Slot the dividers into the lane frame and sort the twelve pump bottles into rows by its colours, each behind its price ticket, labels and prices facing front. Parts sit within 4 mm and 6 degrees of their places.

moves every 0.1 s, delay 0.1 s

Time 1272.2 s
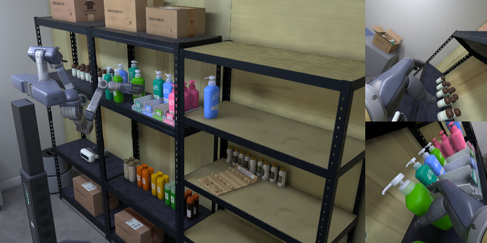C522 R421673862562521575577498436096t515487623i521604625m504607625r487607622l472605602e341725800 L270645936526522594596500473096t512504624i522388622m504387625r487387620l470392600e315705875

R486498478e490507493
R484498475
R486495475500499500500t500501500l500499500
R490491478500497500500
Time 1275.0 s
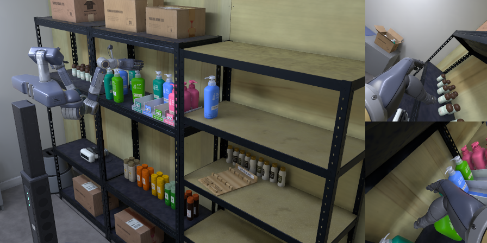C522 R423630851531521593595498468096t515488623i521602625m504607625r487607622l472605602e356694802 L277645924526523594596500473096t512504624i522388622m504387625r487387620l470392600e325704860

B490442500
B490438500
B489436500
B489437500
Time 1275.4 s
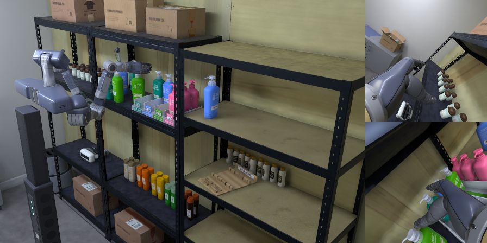C522 R438630828531521593595498469096t515488623i521602625m504607625r487607622l472605602e371694779 L292645901526523594596500473096t512504624i522388622m504387625r487387620l470392600e339704837

B490439500
B491442500
B491447500
B492454500
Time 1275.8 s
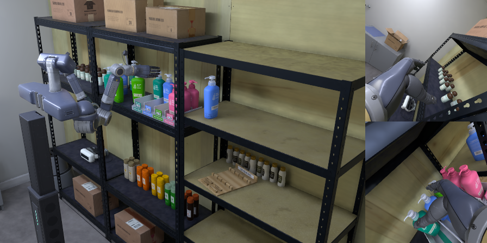C522 R453630804531521593595498469096t515488623i521602625m504607625r487607622l472605602e385694756 L307645877526522594596500474096t512504624i522388622m504387625r487387620l470392600e353705814

B493462500
B495471500
B497481500
B499492500
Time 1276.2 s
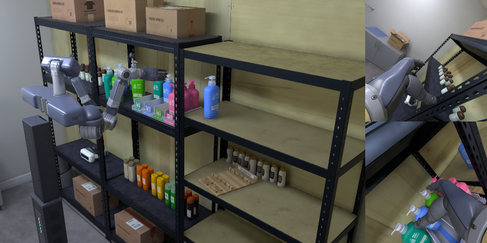C522 R462630790531521593595499469096t515488623i521602625m504607625r487607622l472605602e393694745 L316644863526522594596500474096t512504624i522388622m504387625r487387620l470392600e361705803

hold
hold
hold
hold
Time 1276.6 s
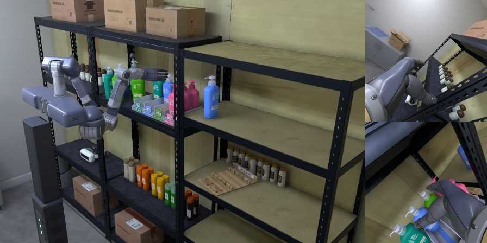C522 R462630792531521593595498469096t515488623i521602625m504607625r487607622l472605602e393694745 L315645864526523594596500474096t512504624i522388622m504387625r487387620l470392600e361705803

hold
hold
hold
hold
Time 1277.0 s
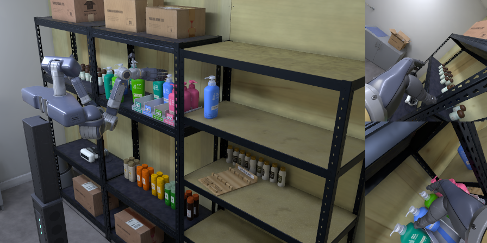C522 R462630790531521593595498469096t515488623i521603625m504607625r487607622l472605602e393694744 L316645863526522594596500473096t512504624i522388622m504387625r487387620l470392600e361704802

hold
hold
hold
hold
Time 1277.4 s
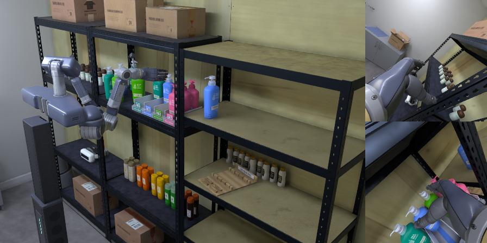C522 R462630791531521593595498469096t515488623i521603625m504607625r487607622l472605602e393694744 L315645864526523594596500474096t512504624i522388622m504387625r487387620l470392600e361704802

L501498496
hold
hold
hold
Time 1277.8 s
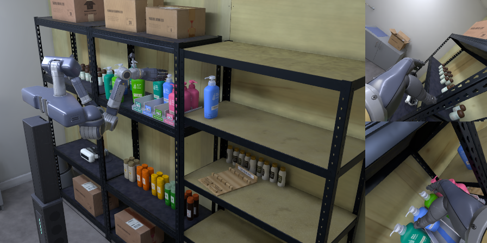C522 R462630790531521593595498469096t515488623i521603625m504607625r487607622l472605602e393694744 L316645863526523594596500474096t512504624i522388622m504387625r487387620l470392600e361704802

hold
hold
hold
hold
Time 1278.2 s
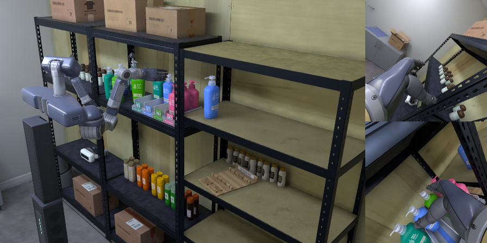C522 R462630791531521593595498469096t515488623i521603625m504607625r487607622l472605602e393694744 L316645863526523594596500474096t512504624i522388622m504387625r487387620l470392600e361704802

hold
hold
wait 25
R501494494502500502500 L508501496t503508499i499506503m500507501r501506502l502503502
R503488490504500504500 L517504493500501500500
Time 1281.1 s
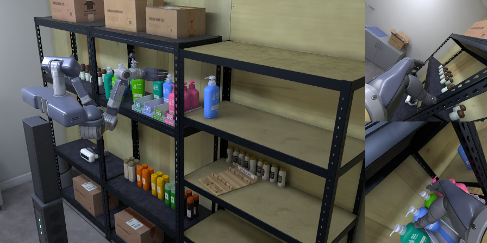C522 R462629790531520593595500469096t515488623i521604625m504607625r487607622l472605602e393693745 L317645863526523594596500473096t513506624i522389622m504388625r487388620l471393600e362705802

R506488484505499503500 L525507491m500506500l501503502
R508492480504497502500 L531508490500501500500
R510495479504495501500 L538509488500502500500
R510496478504495500500 L543511487500502500500
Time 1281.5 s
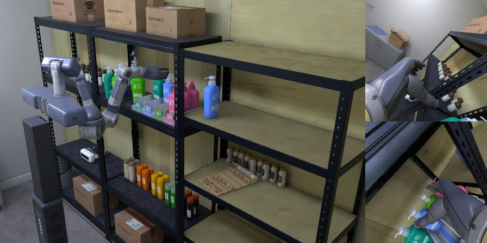C522 R465625783526515595596505473096t515488623i521604625m504607625r487607622l472605602e395689745 L331649859528523593596500471096t515512623i521394624m504394625r488393622l472396602e365712793

R509498478503495500500 L544513487500502500500
R509499479503495500500 L545513487500503500500
R508499478502495500500 L545513487500503499500
R506500478501496500500 L545513487500503499500
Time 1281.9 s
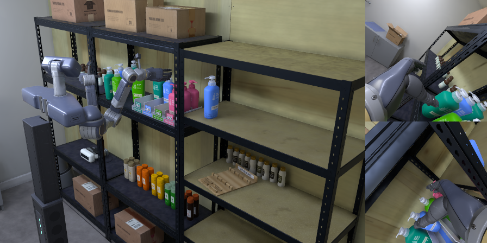C522 R469625774518511598598506481096t515488623i521604625m504607625r487607622l472605602e399687745 L351655854531523592595500468096t515512623i521394624m504394625r488393622l472396602e367720781

R505502478500497499500 L545513487501504500500
R502503478498497499500 L544513487501504500500
R500504478496498500500 L544513488500504499500
R497506480495499500500 L545513488500505499500
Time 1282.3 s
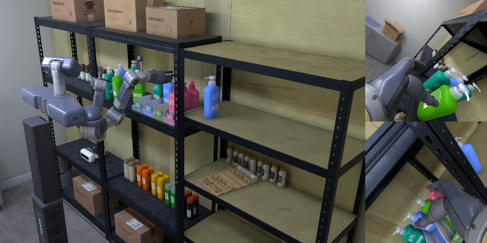C522 R470626765514514598599505485096t515488623i521604625m504607625r487607622l472605602e403685745 L372661848536521591593499463096t515512623i521394624m504394625r488393622l472396602e367726772

R495507482494500500500 L544513488500505499500
R493507483493501500500 L544513489500504500500
R494508484494503500500 L544513492500504500500
R496508484495505499500 L544513495499505500500
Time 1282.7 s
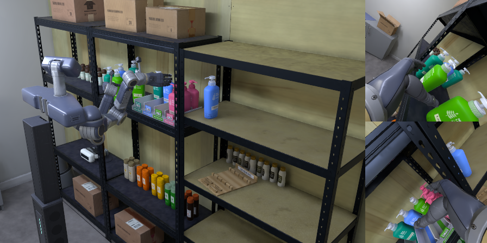C522 R468630758517523596598503482096t515488623i521604625m504607625r487607622l472605602e406684744 L393668844542521588590499457096t515512623i521394624m504394625r488393622l472396602e367727767

R497508484496506499500 L540511502499508501500
R498508484497507499500 L535509509500511501500
R499508485498507499500 L528507512500511501500
R500507486499507499500 L522505513500509500500
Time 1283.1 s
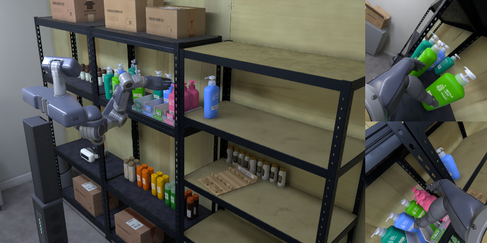C522 R468634751527527593596501472096t515488623i521604625m504607625r487607622l472605602e407688743 L410672846554522581584500445096t515512623i521394624m504394625r488393622l472396602e368727767

R500506487500507499500 L515502513500505500500
R501507487500507499500 L510500511500502500500
R502507487500507499500 L504499506
R502506486500507499500
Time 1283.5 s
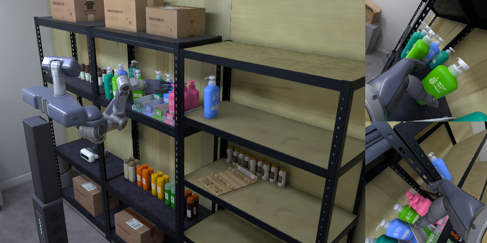C522 R470638745537527589592499462096t515488623i521605625m504607625r487607622l472605602e407693742 L415673851557522579581500441096t515512623i521394624m504394625r488393622l472396602e369725769

R502505486501507499500
R502506487501507499500
R502506488501507499500 L499499499
R502506489501507499500
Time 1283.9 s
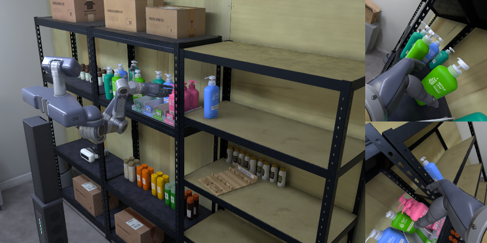C522 R471640740547525585588499452096t515488623i521605625m504607625r487607622l472605602e407698741 L415673851557522579581500441096t515512623i521394624m504394625r488393622l472396602e369725769

R503506489501507499500
R503505489501507499500
R503505488501508499500
R503505489502507499500
